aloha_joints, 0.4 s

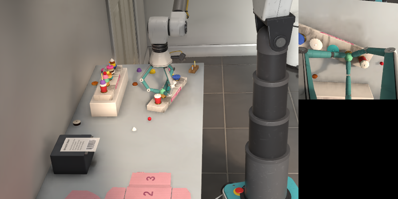R joints 36 59 -85 124 42 -73 23, 344 -231 18, 0 0 -100, 66 75 0, 20, tips 0 -15 167, 15 9 167, -15 9 167. Torso joints 492. Base. Camera 589 1445 964, -10 -87 -49, -99 15 -8
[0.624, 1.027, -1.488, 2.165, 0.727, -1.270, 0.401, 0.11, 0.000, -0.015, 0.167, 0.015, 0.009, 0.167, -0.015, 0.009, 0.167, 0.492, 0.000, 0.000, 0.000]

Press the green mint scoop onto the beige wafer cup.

[0.622, 1.026, -1.489, 2.160, 0.727, -1.267, 0.400, 0.03, 0.000, -0.012, 0.166, 0.010, 0.007, 0.165, -0.010, 0.007, 0.165, 0.492, 0.000, 0.000, 0.000]
